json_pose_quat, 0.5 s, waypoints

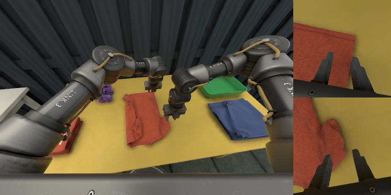R 413 -147 886, 0 0 -100, 12 -99 0, 38. L 649 -40 884, 37 4 -93, 12 -99 0, 32. Base. Camera 128 0 1418, 65 0 -76, 0 -100 0
{"right": {"position": [0.413, -0.147, 0.886], "rotation": [0.002, 0.998, 0.060, -0.003], "gripper": 0.038}, "left": {"position": [0.649, -0.040, 0.884], "rotation": [0.011, -0.980, -0.060, -0.188], "gripper": 0.032}, "base": [0.000, 0.000, 0.000]}

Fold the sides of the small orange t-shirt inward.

{"right": {"position": [0.410, -0.139, 0.869], "rotation": [0.002, 0.998, 0.067, -0.002]}, "left": {"position": [0.663, -0.060, 0.859], "rotation": [0.014, -0.974, -0.066, -0.215]}}
